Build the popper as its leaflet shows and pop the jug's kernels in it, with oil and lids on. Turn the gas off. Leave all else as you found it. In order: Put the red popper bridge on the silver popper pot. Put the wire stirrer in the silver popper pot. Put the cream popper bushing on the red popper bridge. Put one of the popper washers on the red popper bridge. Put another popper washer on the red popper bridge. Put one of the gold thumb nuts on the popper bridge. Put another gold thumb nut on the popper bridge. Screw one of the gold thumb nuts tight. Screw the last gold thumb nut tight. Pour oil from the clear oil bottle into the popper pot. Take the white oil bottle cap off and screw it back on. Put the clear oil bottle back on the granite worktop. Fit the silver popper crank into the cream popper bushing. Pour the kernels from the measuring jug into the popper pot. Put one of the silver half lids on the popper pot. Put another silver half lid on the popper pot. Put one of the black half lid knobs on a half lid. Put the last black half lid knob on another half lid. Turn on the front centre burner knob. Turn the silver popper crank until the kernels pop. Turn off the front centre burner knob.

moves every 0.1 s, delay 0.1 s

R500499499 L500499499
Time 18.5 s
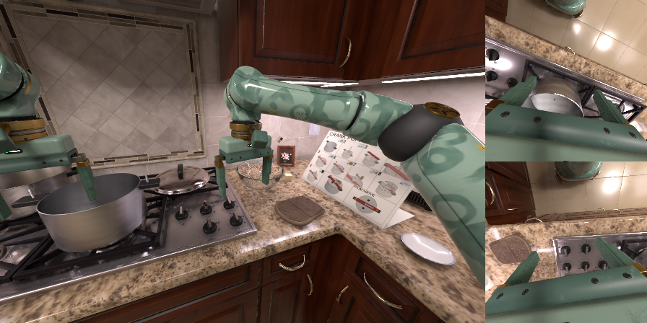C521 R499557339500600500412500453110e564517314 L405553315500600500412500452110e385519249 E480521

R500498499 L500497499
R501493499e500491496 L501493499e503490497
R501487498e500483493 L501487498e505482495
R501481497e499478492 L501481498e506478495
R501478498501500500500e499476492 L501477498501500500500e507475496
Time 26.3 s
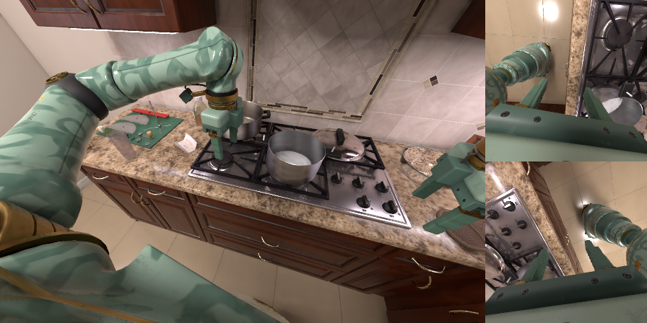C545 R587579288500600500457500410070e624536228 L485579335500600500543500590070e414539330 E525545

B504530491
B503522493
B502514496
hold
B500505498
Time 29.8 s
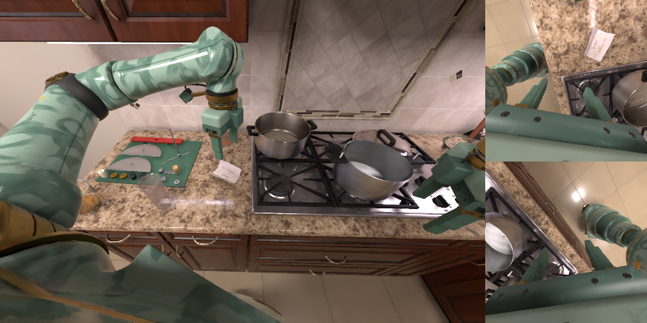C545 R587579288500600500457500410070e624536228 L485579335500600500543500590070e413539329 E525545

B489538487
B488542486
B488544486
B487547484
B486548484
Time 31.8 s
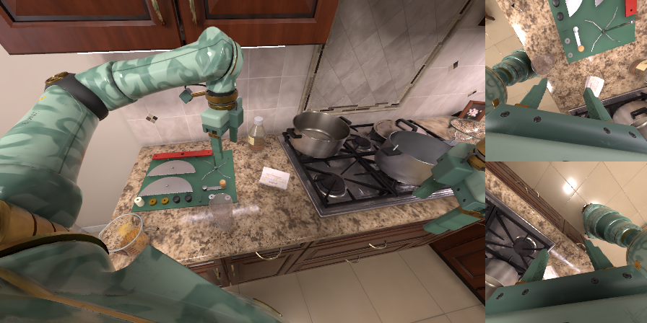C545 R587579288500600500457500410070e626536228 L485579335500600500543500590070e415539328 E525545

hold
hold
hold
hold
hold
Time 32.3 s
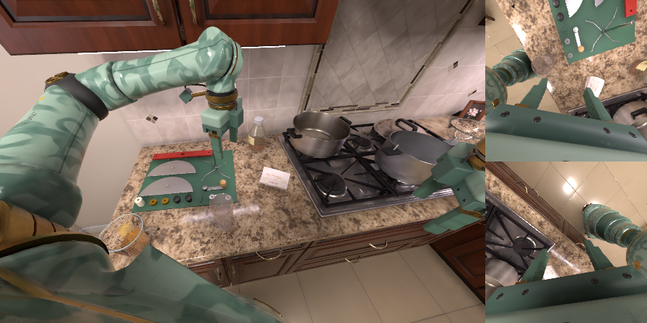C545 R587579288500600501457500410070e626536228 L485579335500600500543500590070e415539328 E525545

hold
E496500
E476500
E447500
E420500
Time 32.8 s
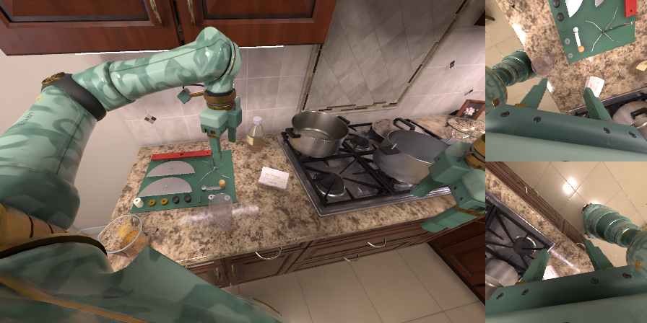C545 R584579292500600501461500408070e625536234 L480579335500600500538500592070e410539324 E522545

E411500
E425500
hold
hold
hold
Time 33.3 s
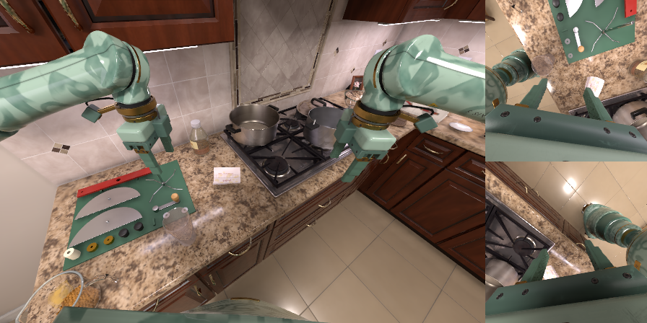C545 R555579320500600500498500400070e614536281 L442579322500600500502500600070e381539286 E501545

hold
hold
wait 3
R500499499 L500499499
Re500502500 Le501501501
Re500504501 Le500503501
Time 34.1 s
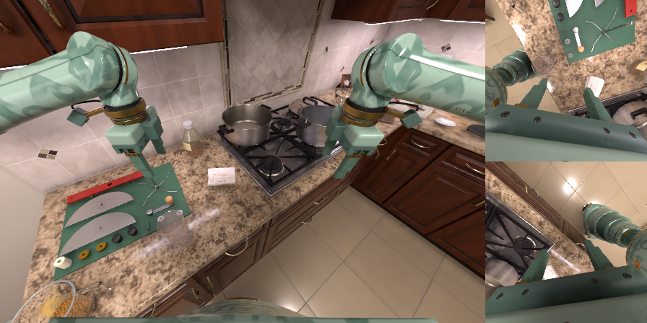C545 R553579320500600501499501400070e614535282 L441578321500600500501500600070e380539285 E500545

R500499500e499505501 L500499500e501504502
Re499505501 Le501505501
Re499506501 Le501505502
Re499506501 L500498499e501505502
Re499508502 Le502507502
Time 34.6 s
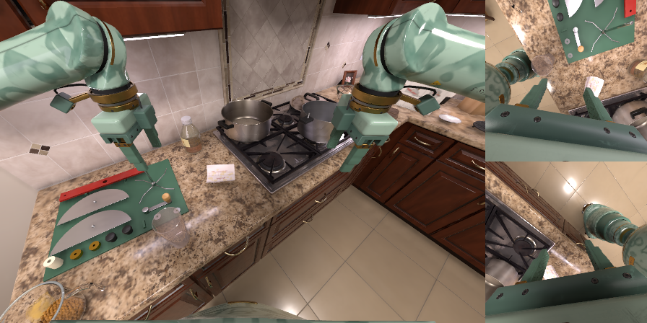C545 R553569318500600501499501400070e613529281 L441569319500600500501500600070e380533284 E500545

Re499507502 Le502505501
Re499507501 Le501505502
Re499507501 Le501506502
Re499506501 Le501505501
R500500499e498506501 L500500499e501505501
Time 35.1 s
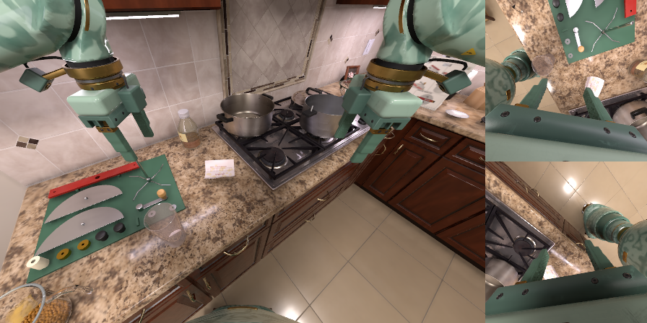C545 R553560316500600501499501400070e613524279 L441560316500600500501500600070e381527282 E500545

Re498507501 Le501504500
Re498507501 Le501498497
R501500500e498503499 L500500500e501492494
R500501499e498496496 Le501490492
Re499494495 L500500499
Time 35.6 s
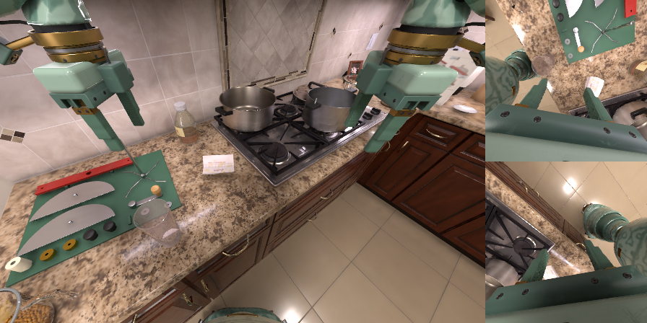C545 R553551313499600501499500400070e612516275 L441550313500600500501500600070e382515277 E500545

R500500499 Le501497498
hold
hold
hold
hold
L489521504500498500496
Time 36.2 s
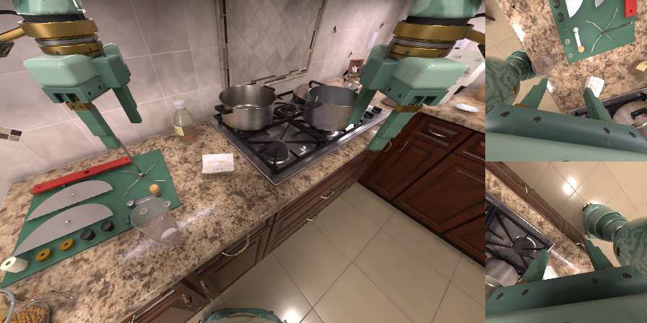C545 R553550312499600501499500400070e612515274 L441550313500600500501500600070e382514276 E500545

L478542509500496500493
L471550512500495500500
L468546514500494500500
L464541515500493500500
L459534517501492500500
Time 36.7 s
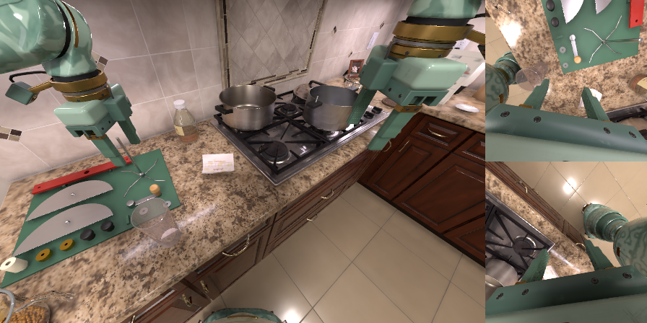C545 R553550312499600501499501400070e612515274 L428571319500600499492501600063e373530272 E500545

L455528519501492500500
L451524521501491500500
L450521521501491500500
L451520521500491500500
L451520522500491501500
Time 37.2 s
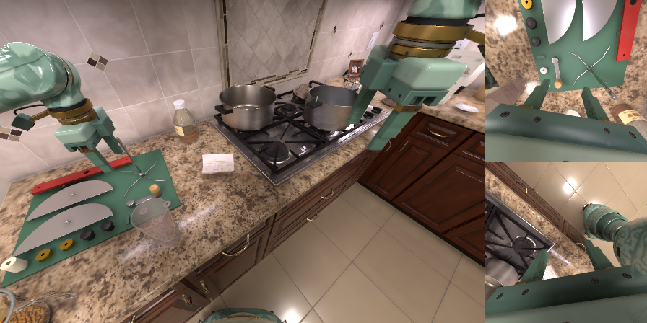C545 R553550312499600501499501400070e612515274 L403585329501600500477500597063e368539266 E500545

L450520522501490501500
L450519522501491500500
L450519522501491500500
L451520522501491501500
L451520522502490501500e510505516
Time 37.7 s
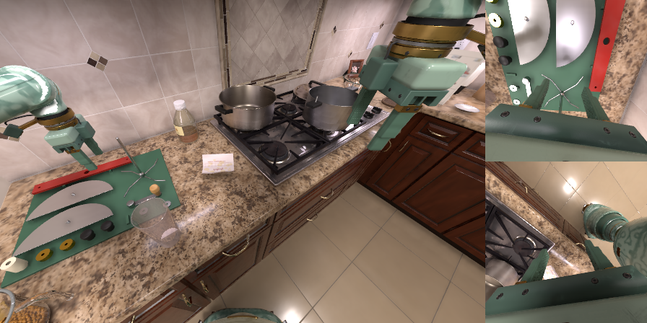C545 R553550312499600501499501400070e612515274 L376597340501600499461501592063e370545270 E500545

L453519522502491501500
L454516521502492501500
L466513516501494501500
L479508510
L490503506
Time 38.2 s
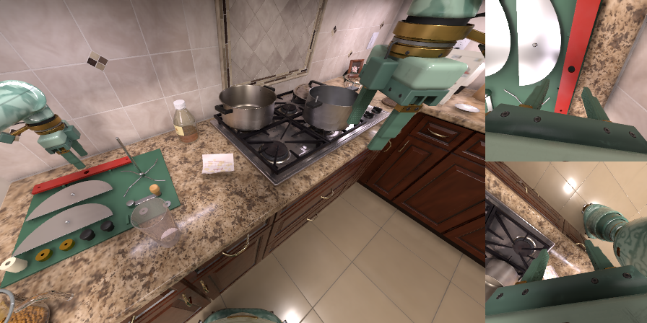C545 R553550312500600501499501400070e612514274 L354606349501600499449501586063e380548283 E500545

hold
hold
hold
hold
hold
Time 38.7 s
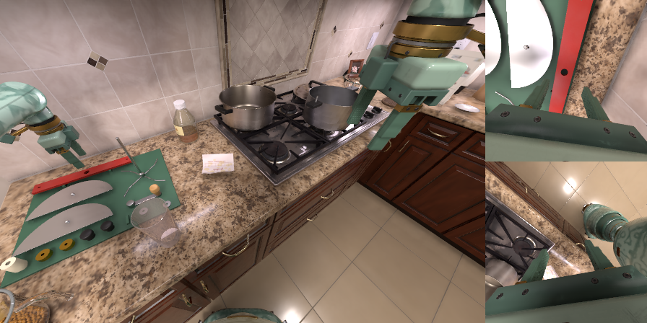C545 R553550312499600500499500400070e612515274 L353607351500600500449500586063e381548284 E500545

L500499499
L500498499
hold
hold
hold
L497516494500500500491
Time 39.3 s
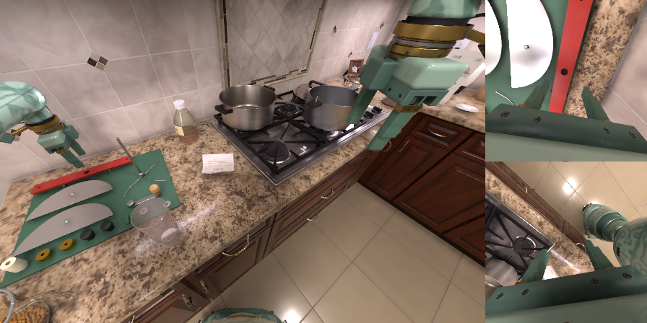C545 R553550312499600500499500400070e612515274 L353606350500600500448500586063e381548284 E500545

L495532489500500499489
L495535490
L497527496
L500517499
L501508499
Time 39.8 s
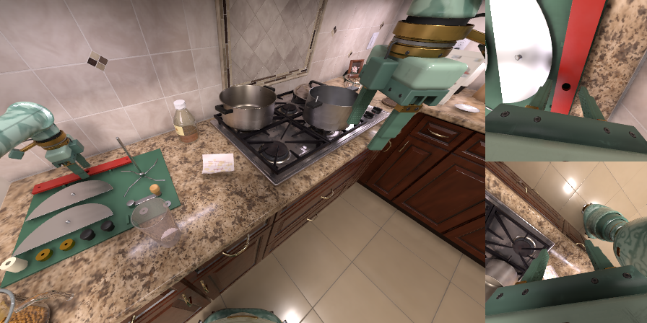C545 R553550312499600501499500400070e612515274 L351620347501600500448501586052e380555282 E500545

L500503499
hold
hold
L500499500500500500460
L500499500500500500460
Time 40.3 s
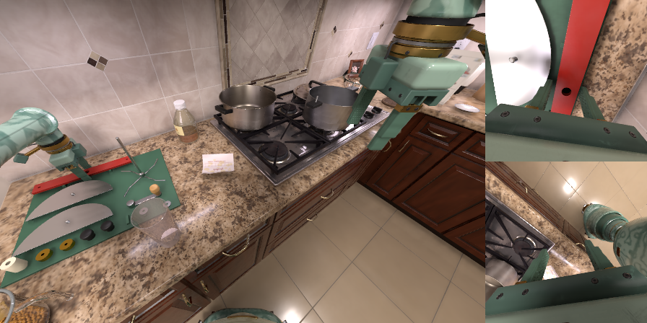C545 R553550312499600500499500400070e612515274 L351622347501600500449500586052e380555282 E500545

L500499500500500500460
L500499500500500500490
L500497500500500501490
L500488499500500501490
L500477499
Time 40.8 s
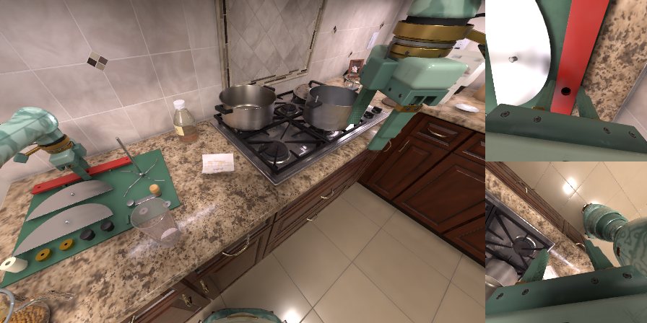C545 R553550312499600500499500400070e612515274 L351621347500600500449500586040e380554281 E500545

L501465499
L501456499
L500450499e497476497
L500448499e500475500
L500448499e503476502
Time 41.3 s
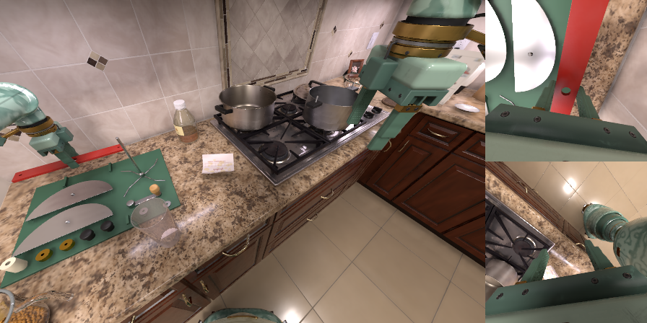C545 R553550312500600500499500400070e612515274 L351600347500600500448500586040e377544280 E500545

L501448499
L508450496
L517455493
L531468487
R500499499 L545482481
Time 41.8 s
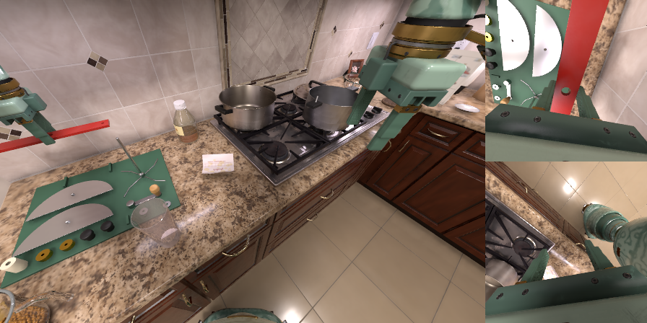C545 R553550312499600500499500400070e612515274 L356575345499600500448499586040e374535275 E500545

L553494477
L557498476
L557499476
L558499476
Re500500500 L557500477e498493495
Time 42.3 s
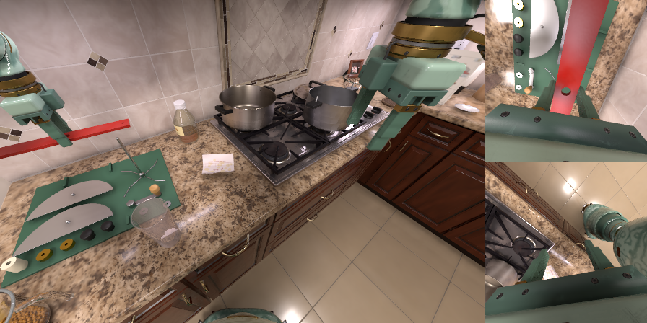C545 R553550312499600500499500400070e612515275 L384572334499600501448498585040e367534265 E500545

L557500477
L558499476
L557499476
L557498477499503499500
L557497477499506499500
